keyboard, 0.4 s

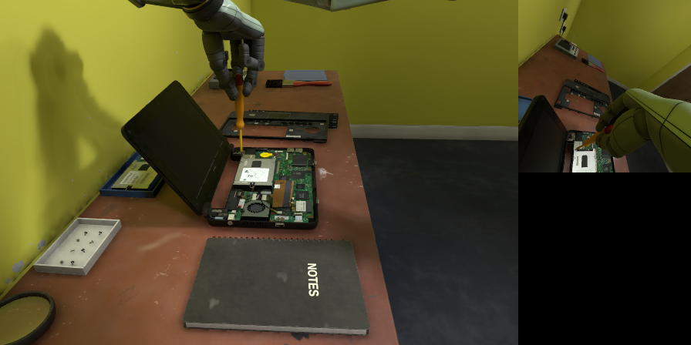R -49 194 670, 8 100 3, 56 -7 83, 3, tips 20 45 148, 31 66 150, 8 69 150, -14 52 67. Camera 359, -2 49 87, 100 4 0

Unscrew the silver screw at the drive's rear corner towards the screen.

> d3 f4 x3
